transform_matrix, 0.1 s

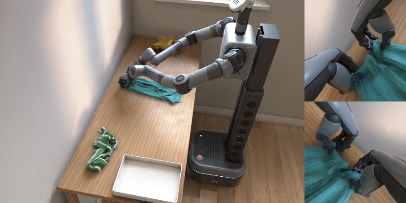R 709 -32 17, 5 0 -100, 98 18 5, 13, tips 18 36 121, 25 64 124, 6 68 124, -14 64 121. L 729 75 16, 5 0 -100, -86 51 -5, 5, tips 18 -42 119, 25 -61 123, 6 -65 123, -14 -65 121. Base. Camera 292 1527 1208, 13 -74 -66, -98 -18 1
right matrix: -0.183 0.982 0.048 0.709 0.983 0.184 -0.003 -0.032 -0.012 0.046 -0.999 0.017; gripper: 0.013; thumb: 0.018 0.036 0.121; index: 0.025 0.064 0.124; middle: 0.006 0.068 0.124; ring: -0.014 0.064 0.121
left matrix: -0.513 -0.857 0.052 0.729 -0.858 0.514 -0.002 0.075 -0.025 -0.045 -0.999 0.016; gripper: 0.005; thumb: 0.018 -0.042 0.119; index: 0.025 -0.061 0.123; middle: 0.006 -0.065 0.123; ring: -0.014 -0.065 0.121
base: 0.000 0.000 0.000

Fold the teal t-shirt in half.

right matrix: -0.183 0.982 0.046 0.709 0.983 0.183 -0.004 -0.033 -0.012 0.045 -0.999 0.014; gripper: 0.019; thumb: 0.017 0.031 0.123; index: 0.025 0.065 0.125; middle: 0.006 0.067 0.124; ring: -0.014 0.062 0.121
left matrix: -0.513 -0.857 0.051 0.730 -0.858 0.514 -0.002 0.075 -0.024 -0.045 -0.999 0.013; gripper: 0.011; thumb: 0.017 -0.035 0.122; middle: 0.006 -0.064 0.124; ring: -0.014 -0.061 0.121
